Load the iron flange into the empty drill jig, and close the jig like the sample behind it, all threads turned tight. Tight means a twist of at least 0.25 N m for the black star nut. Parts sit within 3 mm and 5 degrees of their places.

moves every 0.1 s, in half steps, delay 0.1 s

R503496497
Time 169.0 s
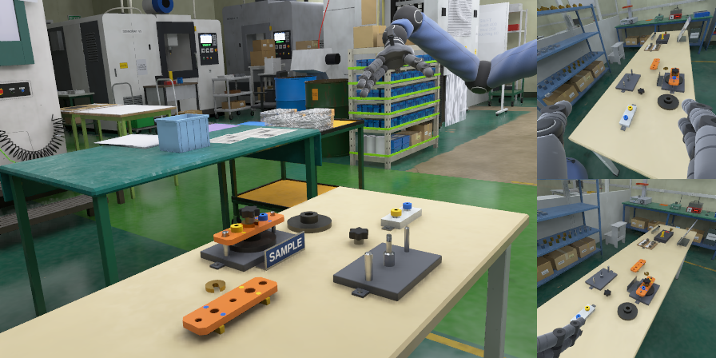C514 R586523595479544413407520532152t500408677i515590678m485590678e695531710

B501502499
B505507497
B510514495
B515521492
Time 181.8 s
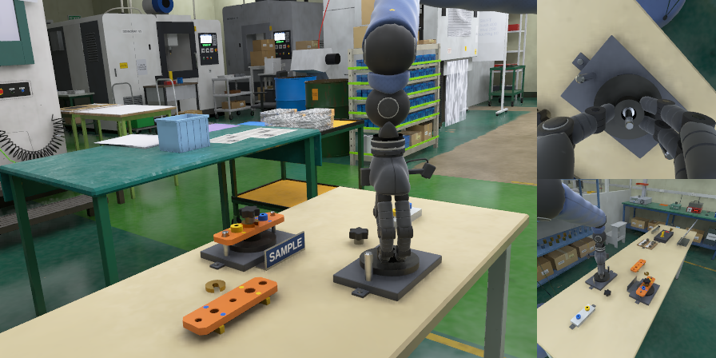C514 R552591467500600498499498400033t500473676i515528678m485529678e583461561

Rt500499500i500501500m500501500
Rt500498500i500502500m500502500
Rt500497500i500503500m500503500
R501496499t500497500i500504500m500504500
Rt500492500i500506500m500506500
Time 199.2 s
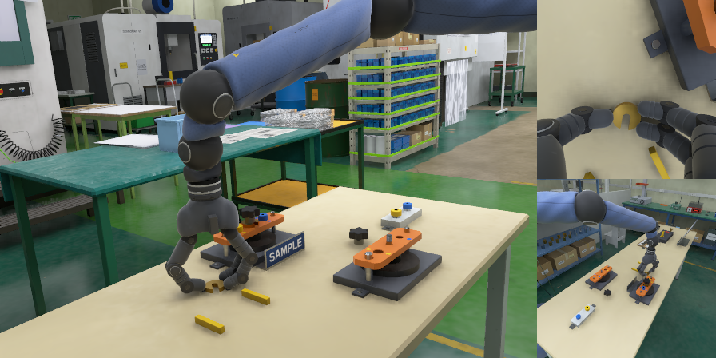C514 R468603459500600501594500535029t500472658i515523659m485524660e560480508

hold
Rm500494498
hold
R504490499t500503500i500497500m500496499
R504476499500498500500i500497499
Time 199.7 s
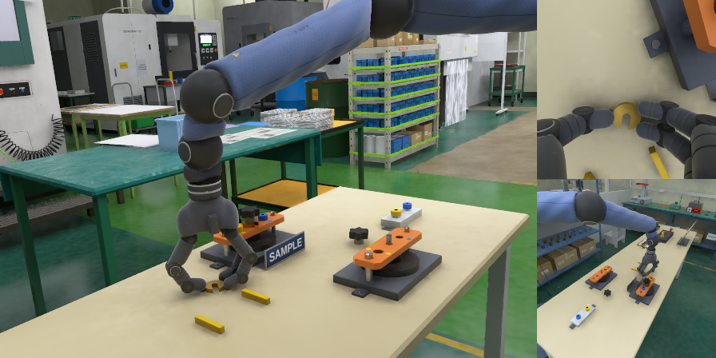C514 R468603459500600501594500535028t500473658i515523660m485524660e560480509

R514458500500496500500
R533440501500492500500t500505499i500497499m500495499
R558428504500486500500
R584428506500480500500t500506497i500496499m500495498
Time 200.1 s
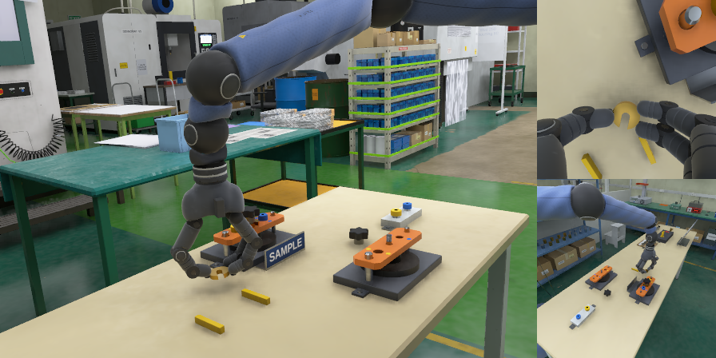C514 R473594459499600501592500539028t500473659i515522660m485523660e561475513

R605436507499476499500i500495498m500494497
R616448507500474497500t500507496e535450579
R622460507500472497500e536456574
R626470505500470497500e536466572
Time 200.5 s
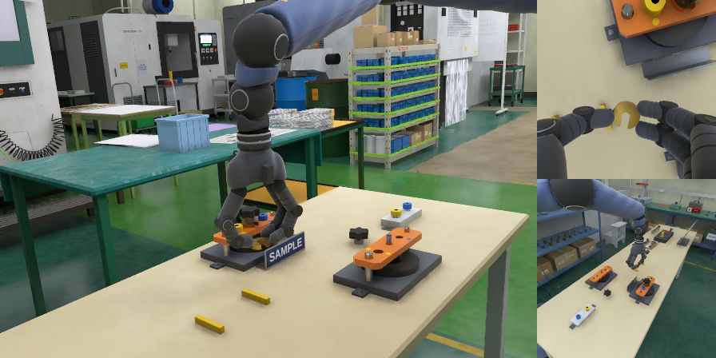C514 R491583461499600500585501552028t500473659i515522660m485523660e568462531

R627476507500468497500e536476569
R627482507500470497500e535482562
R627488507500472497500e535486559
R627494507499472496500e533490555
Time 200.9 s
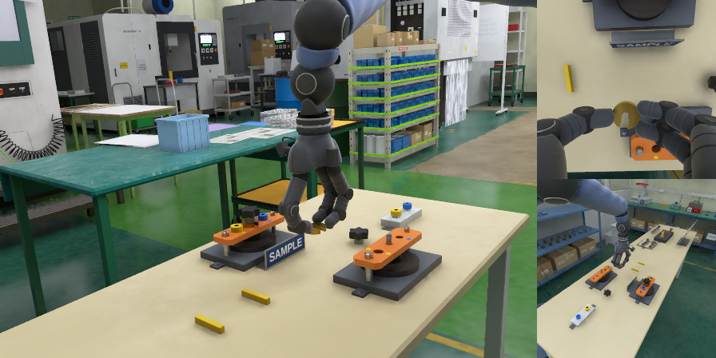C514 R520578464498600500570501571027t500473659i515522660m485523660e576455547

R623500508500474497500
R615506508500478497500
R595512506500484497500
R565518502500490497500
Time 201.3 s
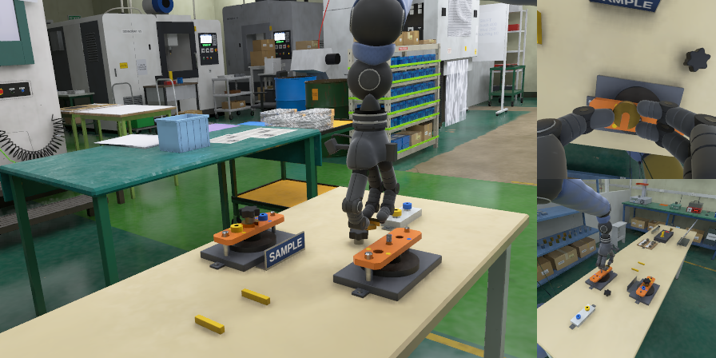C514 R545579466498600500557501582027t500473659i515522660m485523660e583453558

R537518500t500506497i500496498
R517510497500498497500i500497499m500495498
Rt500505498
hold
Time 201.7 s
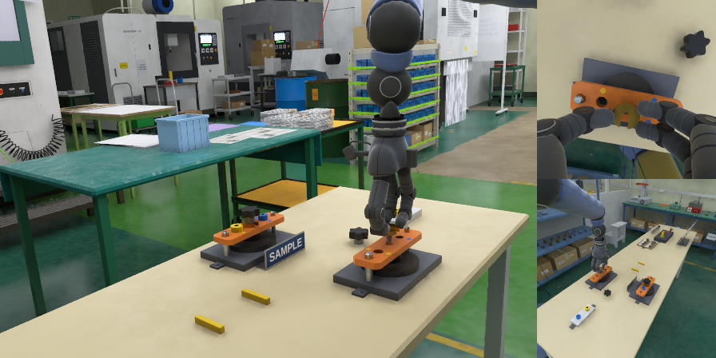C514 R551582466499600500554500584027t500473659i515522660m485523660e584455561

hold
R503498500499500501500
R503502500494498509500e514506522
R506506500493498513500
R506506500
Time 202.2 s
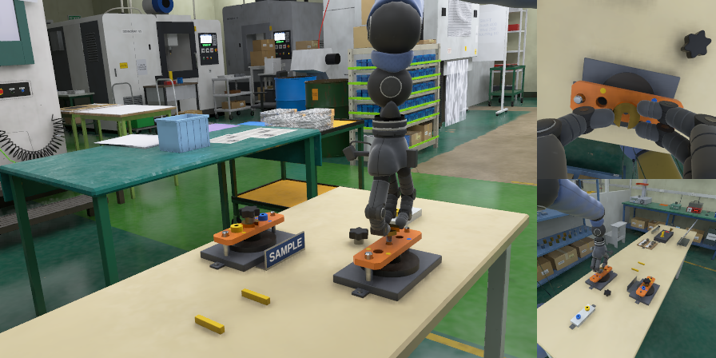C514 R551583467498600498553503585028t500473659i515522660m485523660e585455563

R501508499
R500508497
R501510499t500506497i500496498
R501508499
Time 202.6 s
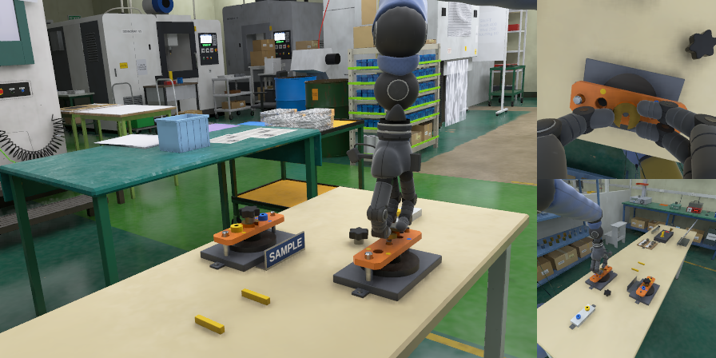C514 R551585467494600496553506585028t500473659i515522660m485523661e586457564

R501508499
R503508497t500505498i500497499
R503508497
R503508497
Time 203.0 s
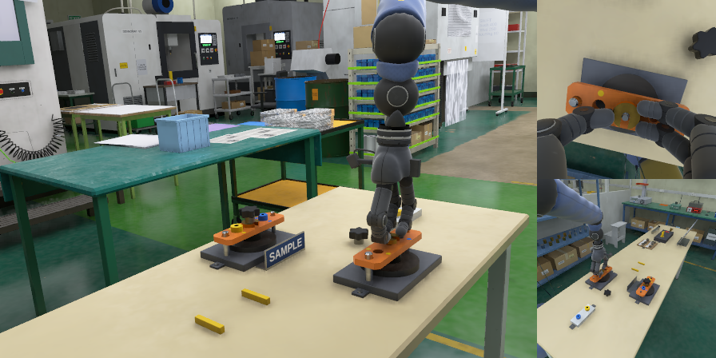C514 R551587467494600496553506585028t500473659i515522660m485523661e586459564

R503510500t500506497i500496498
hold
Rt500505498i500496499
hold
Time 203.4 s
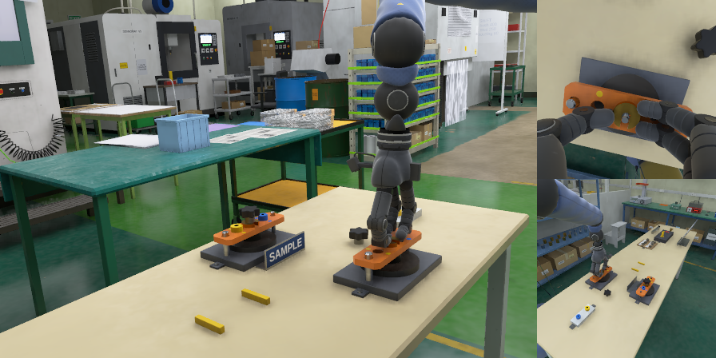C514 R551588467494600496553507585028t500473659i515522660m485523661e585460564

Rt500506497i500496498m500494497
R501498499t500507497i500495498
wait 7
Rt500505498i500497499m500495498
R503498497500498500500t500502499i500499499m500498499
Rt500499500i500501500m500501500
R503494497t500498500i500502500m500502500
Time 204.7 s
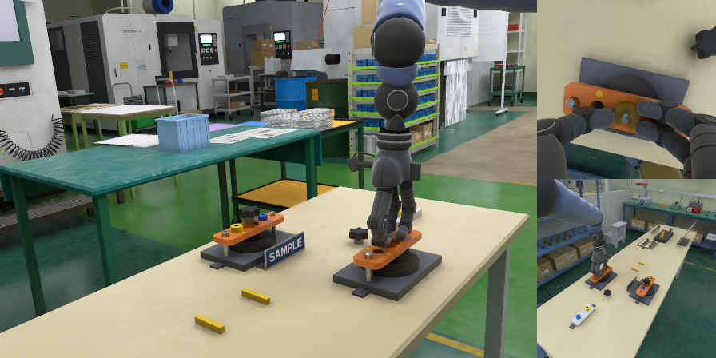C514 R551588467494600496552507585028t500473659i515522660m485523660e586460564

R503486497t500496500i500504500m500504500
R501476499t500494500i500508500m500507500
R501464499t500495500i500509500m500508500
R503456497
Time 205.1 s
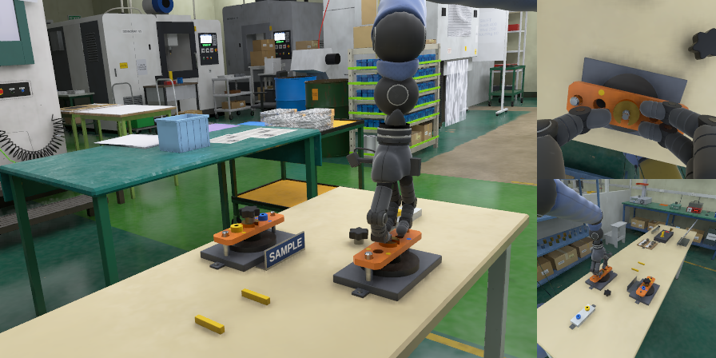C514 R551585467494600496552507585038t500468659i515528660m485528661e586458565

R501458496
R500468497
R501484499
hold
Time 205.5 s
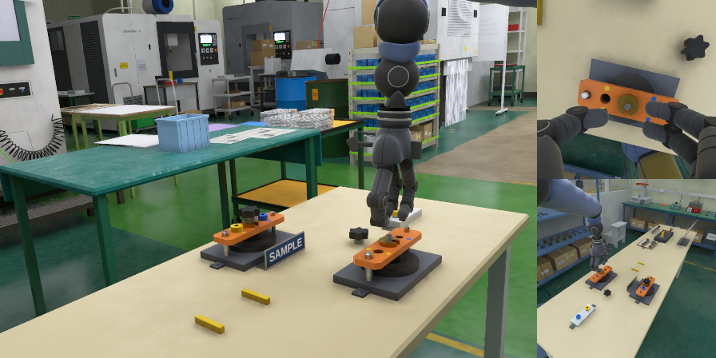C514 R551578466494600496552507585045t500466659i515533661m485533661e588454565

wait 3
Rt500498503i500502502m500502502
Rt500487512i500514511m500514511
Rt500468519i500535519m500535519
Rt500454515i500543515m500544515
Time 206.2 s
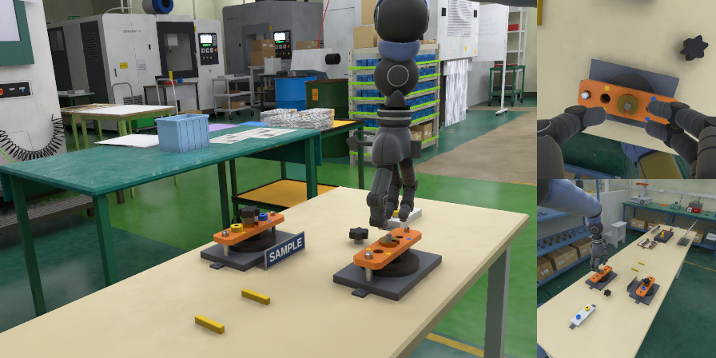C514 R551578467494600496552507585061t500458667i515542668m485541668e588454565

Rt500459506i500537507m500537507
Rt500475499i500520500m500520500
Rt500488498i500512498m500512498
hold
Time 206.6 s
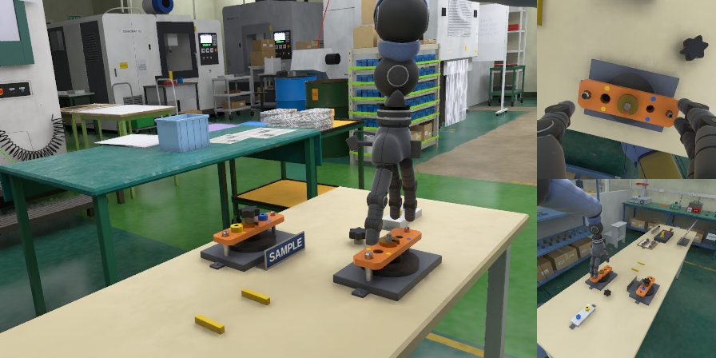C514 R551578467494600496552507585151t500411677i515585679m485585679e588454565

hold
R506488506500500503500t500509500i500491500m500491500
R509480517500498506500t500512500i500488500m500488500
R516478541502494518500t500511500i500489500m500489500e543490550
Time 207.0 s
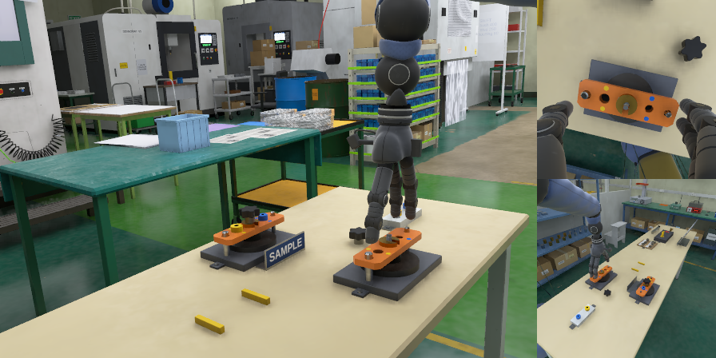C514 R552577468493600496552507585148t500413677i515584679m485584679e589454566

R525484560503488534500t500509499i500490499m500490499e562494569
R532492570509486548500t500507500i500489500m500489500
R535496573513486555500t500506500i500489500m500489500
R535498576516484552500t500506500i500488500m500488500
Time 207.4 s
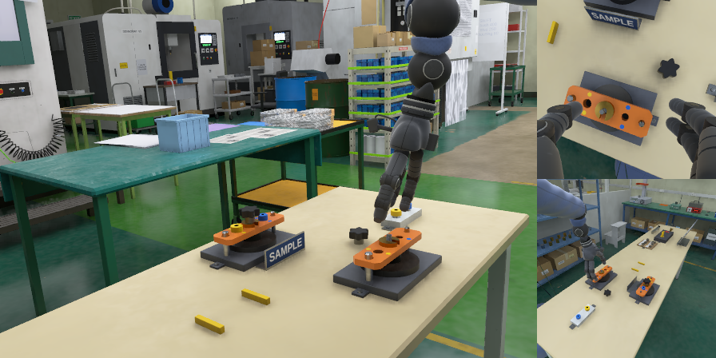C514 R556575481467594498541516590122t500425677i515569678m485569678e599452578

R535500590523480536500t500507500i500488500m500489500e563530564
R537504603529478519500t500508500i500488500m500489500e574528570
R537508606531478502500t500508500i500488500m500488500e584526574
R532512604527480484500t500509500i500488500m500488500e596528577
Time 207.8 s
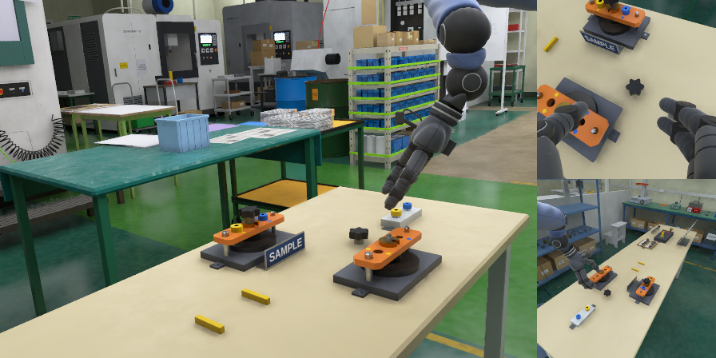C514 R562575501447585505524509597100t500434677i515555678m485556678e613457592

R527514593514480460500t500509500i500488500m500488500e601520568
R521514582505482443500t500510499i500488500m500488500e580504547
R518520573496484438500t500510500i500488500m500488500
R515528568489486439500t500509500i500488500m500488500
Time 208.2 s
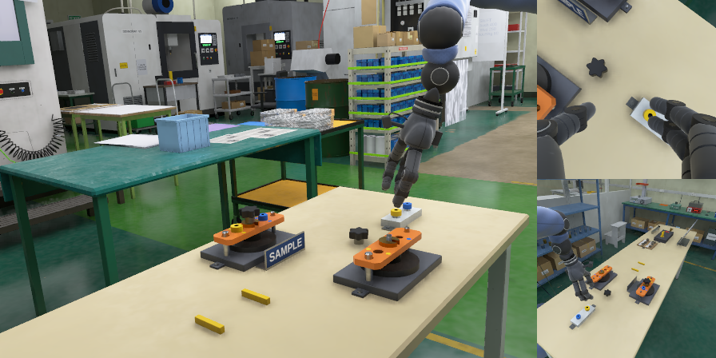C514 R567579519467594508511496599077t500443677i515543678m485543678e631461606

R512532554490488453500t500512500i500495500m500494500
R509530534493492473500t500512500i500495500m500494500
R507520513t500512500i500496500m500496500
R504506501500498497500t500512500
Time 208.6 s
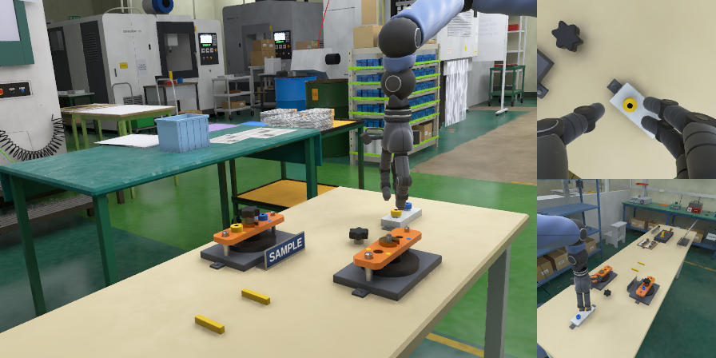C514 R571586531500600500501500600051t500459677i515532678m485532678e636464609

Rt500506499i500494499m500494499
Rt500502500i500499500m500499500
Rt500503500
hold
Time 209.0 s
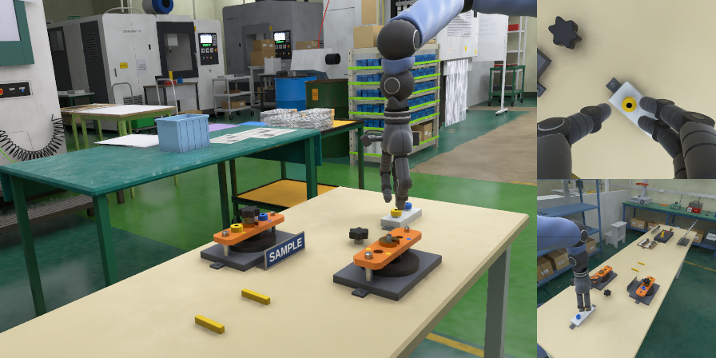C514 R571587530500600500500500600039t500466677i515528678m485528678e635465609

R501498499t500502500
R501498499i500501500
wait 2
R501510499
R500520500501500499500t500501500i500499500m500499500
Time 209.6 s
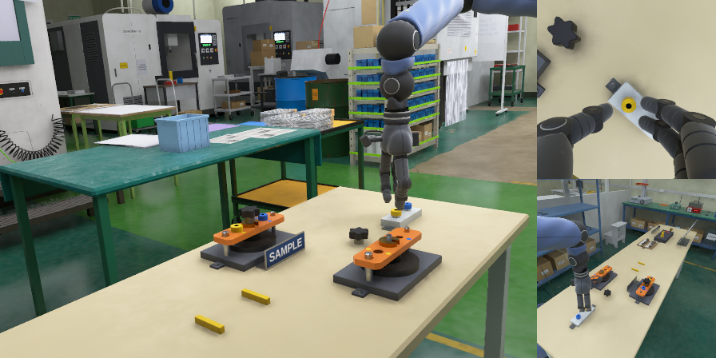C514 R571587531500600500501500600038t500469677i515529678m485529678e635465609

R500526500t500504499i500497499m500497499e489510497
R500524497t500503500i500497500m500497500e493506499
R503516497t500507498i500495499m500495499
R503508497t500502500i500498500m500498500
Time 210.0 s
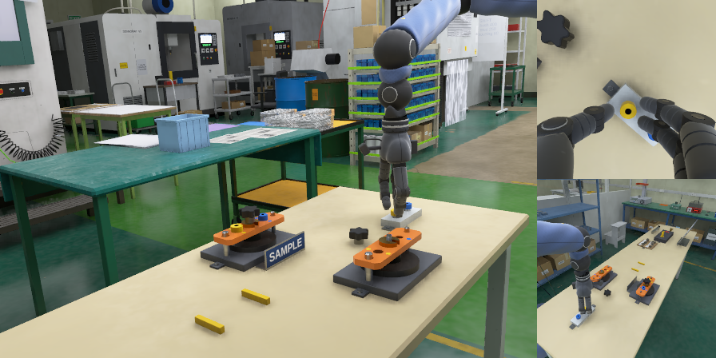C514 R570591531501600500500500600034t500471676i515528678m485528678e633466608

R501500499t500509500i500490500m500490500
R501500499t500503500i500497500m500497500
Rt500514496i500489497m500489497
Rt500499500i500496500m500501500
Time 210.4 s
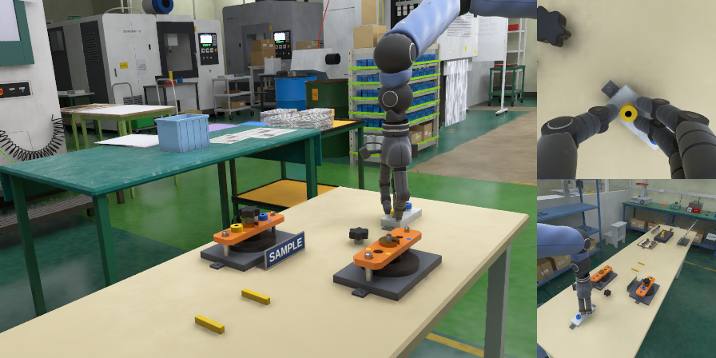C514 R570594531501600500500500600020t500478676i515521678m485521678e632466608

hold
Rt500506498i500496499m500494498
Rt500519492i500489495m500485495
Rt500521491i500487494m500484494
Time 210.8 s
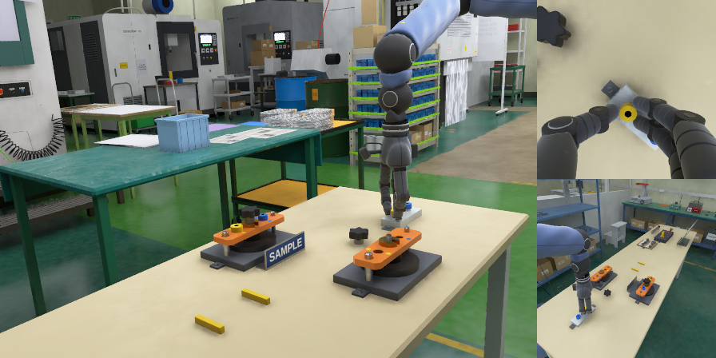C514 R570594531500600500501500600018t500479676i515518678m485520677e632466608

Rt500516493i500488495m500487495
Rt500516494i500487495m500485495
Rt500517493i500486495
hold
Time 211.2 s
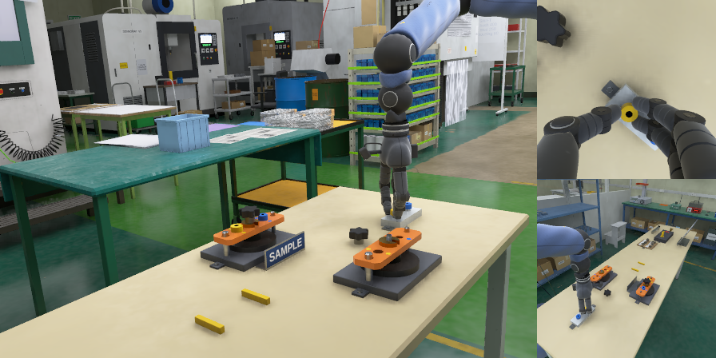C514 R570594531501600500501500600013t500482675i515517677m485519677e632467608

R501494499t500519492i500485494m500484494
R501482499
R501464496m500483494
R497444486500496500500t500520491i500484493m500483493
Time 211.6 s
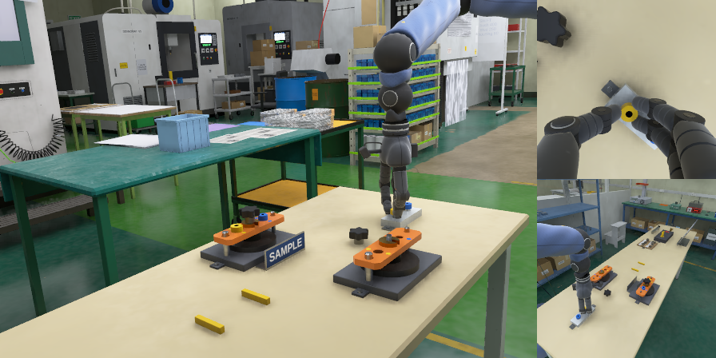C514 R570593531501600500501500600013t500482675i515517677m485518677e633466608

R494430472500488500500m500482493
R482422444500478500500t500523489i500482492m500480492e469452472
R471420416500470500500t500524489i500481492
R462430393501462499500
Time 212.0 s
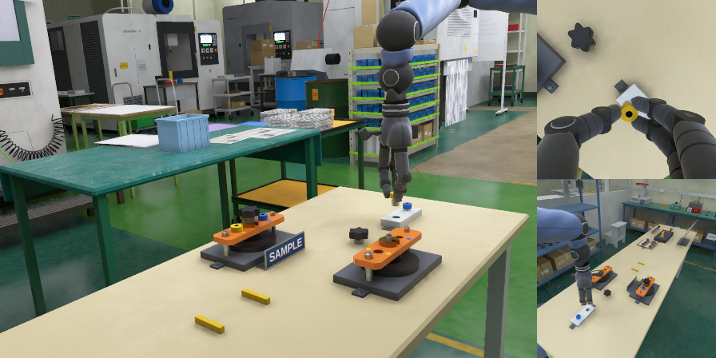C514 R569580525500600500492500600013t500482675i515517677m485518677e631460605

R462448385501458499500
R460462380500458500500e410460421
R460474380499458501500e414466416
R460482377497456500500e414474411
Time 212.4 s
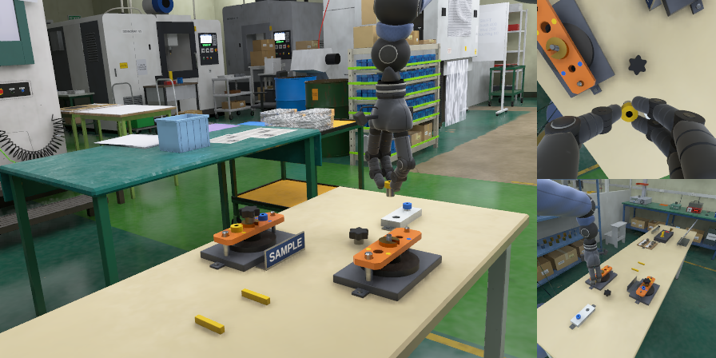C514 R560569502500600501464499593012t500483675i515517677m485518677e612449589

R457490375497456500500e414484402
R457500375499460501500e417490399
R459512379499464501500e422500402
R463526389499468501500
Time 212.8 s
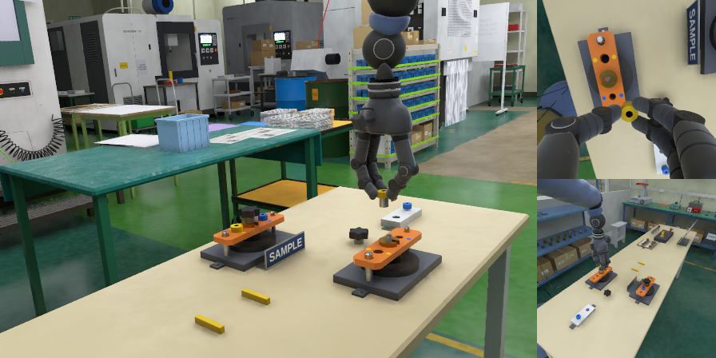C514 R552567477500600501438499578012t500483675i515517677m485518677e594443568

R471540407499474501500
R485548446499486501500
R494544480
R501526501499500501500
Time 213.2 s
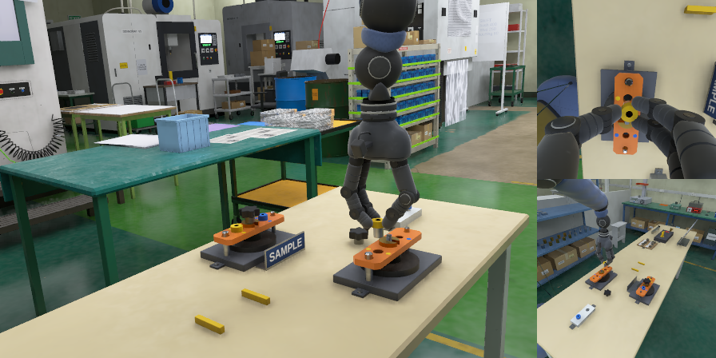C514 R545575457500600501424500565012t500483675i515517677m485518677e581447550

R503508503
Rm500479491
hold
R501498496
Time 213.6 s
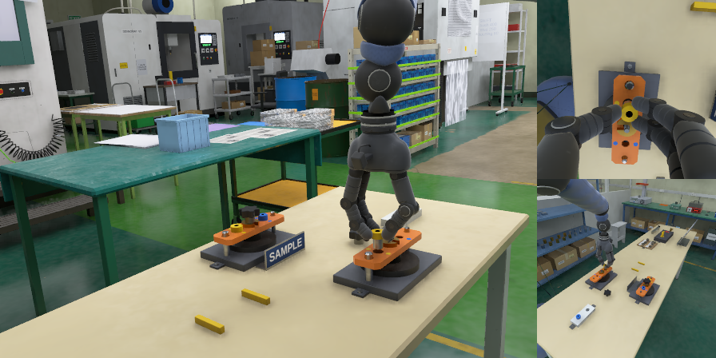C514 R545579458500600500424500565012t500483675i515517677m485518677e580449550

R501502496506500503500
R504506496511500506500
R504506496
R504506496
